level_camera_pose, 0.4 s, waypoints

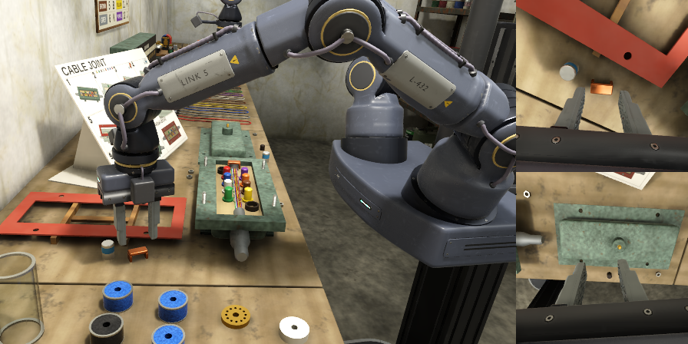R -72 210 1181, 0 100 0, -24 0 97, 38. L -167 378 606, 0 100 0, 87 0 50, 41. Base. Camera 427, 4 38 92, 100 -9 0
R482552545500600500476500597038 L458595401500600500587500550041 B500500500

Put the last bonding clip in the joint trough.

L458603401500600500587500549041
